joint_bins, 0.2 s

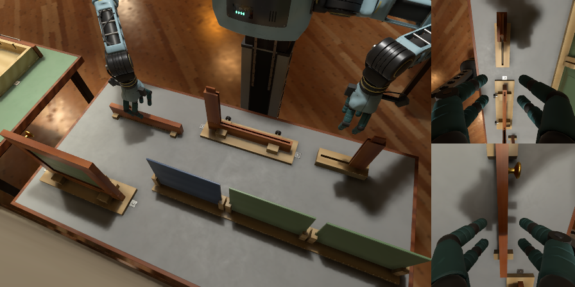R joints 93 77 -118 114 80 -66 -142, 393 -348 99, 0 0 -100, -100 0 0, 48, tips 19 -32 131, 19 32 131, -19 32 131, -19 -32 131. L joints 126 99 -119 134 -88 98 36, 322 351 258, 0 -2 -100, 100 0 0, 46, tips 19 31 131, 19 -31 131, -19 -32 131, -19 31 131. Torso joints 766. Base. Camera 875 212 910, -46 -25 -85, -38 92 -6

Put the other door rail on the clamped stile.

128 128 128 128 128 128 128 110 128 128 128 128 128 128 128 128 128 128 128 128 121 143 136 110 119 131 95 107 128 128 128 128 128 128 128 128 128 128 128 128 128 128 128 128
